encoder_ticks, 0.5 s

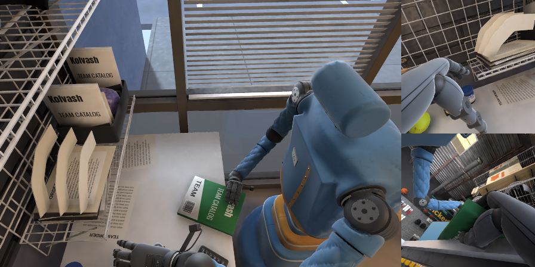R joints 13 17 -45 74 -12 69 33, 375 18 763, 31 95 0, 0 0 100, 20, tips 17 26 124, 25 62 125, 6 64 124, -14 64 121. L joints 56 31 -12 94 46 -70 24, 694 269 1015, 34 -42 -84, -93 -3 -36, 96, tips 17 13 122, 29 -106 123, 6 -107 125, -18 -107 121. Torso joints 278. Camera 534 515 1758, -3 -67 -74, -100 4 0
2196,2245,1536,2892,1915,2831,2419,20,17,26,124,25,62,125,6,64,124,-14,64,121,2681,2400,1909,3119,2570,1251,2321,96,17,13,122,29,-106,123,6,-107,125,-18,-107,121,278

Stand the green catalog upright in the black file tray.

2196,2245,1536,2892,1915,2831,2419,2,20,56,114,24,44,119,6,55,122,-14,57,120,2681,2400,1909,3119,2570,1251,2321,96,17,13,122,29,-106,124,6,-107,125,-18,-107,121,278
